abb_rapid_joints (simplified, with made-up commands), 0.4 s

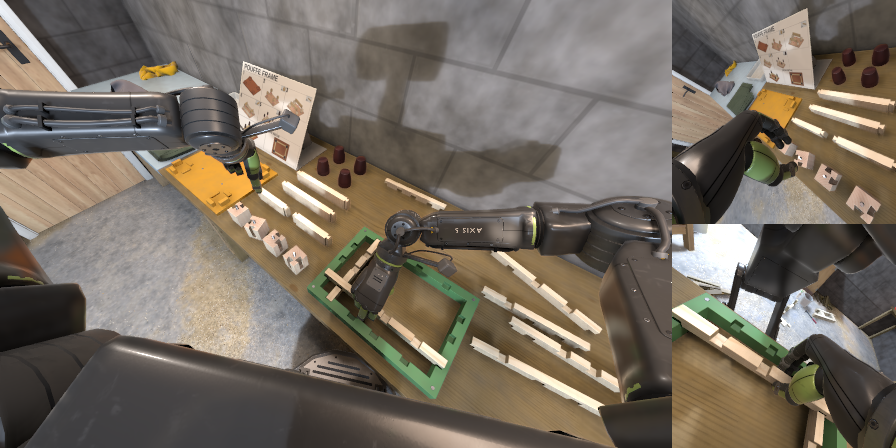R joints 83 25 -111 106 -64 63 96, 275 -45 50, -2 -5 -100, -89 45 0, 13, tips 16 32 125, 20 61 126, 4 60 125, -10 40 67, -21 39 59. L joints 118 59 -111 128 66 -89 98, 440 264 254, 0 0 -100, -87 -50 0, 28, tips 15 -25 125, 23 -68 126, 7 -68 126, -10 -40 66, -22 -39 60. Torso joints 439. Base. Camera 96 15 600, 59 11 -80, 19 -98 0
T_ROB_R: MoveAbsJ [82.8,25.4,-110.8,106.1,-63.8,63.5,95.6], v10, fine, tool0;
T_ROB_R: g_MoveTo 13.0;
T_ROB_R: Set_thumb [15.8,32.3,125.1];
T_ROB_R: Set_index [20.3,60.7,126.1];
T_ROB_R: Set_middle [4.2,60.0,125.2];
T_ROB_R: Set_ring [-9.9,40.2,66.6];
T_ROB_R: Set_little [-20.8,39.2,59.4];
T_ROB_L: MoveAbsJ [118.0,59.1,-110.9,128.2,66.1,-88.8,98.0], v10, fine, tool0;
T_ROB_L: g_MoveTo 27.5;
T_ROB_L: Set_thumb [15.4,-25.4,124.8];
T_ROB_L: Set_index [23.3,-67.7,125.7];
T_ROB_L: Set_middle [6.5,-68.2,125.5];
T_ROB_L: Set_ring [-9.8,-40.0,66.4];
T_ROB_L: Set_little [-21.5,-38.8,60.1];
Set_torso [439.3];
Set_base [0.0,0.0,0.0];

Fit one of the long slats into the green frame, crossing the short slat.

T_ROB_R: MoveAbsJ [81.3,24.9,-111.5,104.9,-64.9,62.7,94.7], v40, fine, tool0;
T_ROB_R: g_MoveTo 0.4;
T_ROB_R: Set_thumb [15.9,48.1,120.3];
T_ROB_R: Set_index [20.2,54.3,124.6];
T_ROB_R: Set_middle [4.6,53.2,122.1];
T_ROB_R: Set_ring [-10.7,40.3,66.1];
T_ROB_R: Set_little [-21.3,38.8,59.3];
T_ROB_L: g_MoveTo 27.8;
T_ROB_L: Set_thumb [15.5,-25.5,124.8];
T_ROB_L: Set_index [22.9,-67.6,125.7];
T_ROB_L: Set_middle [6.5,-68.4,125.5];
T_ROB_L: Set_ring [-9.9,-40.4,66.2];
T_ROB_L: Set_little [-21.3,-38.9,59.7];
Set_base [-0.1,0.0,0.0];
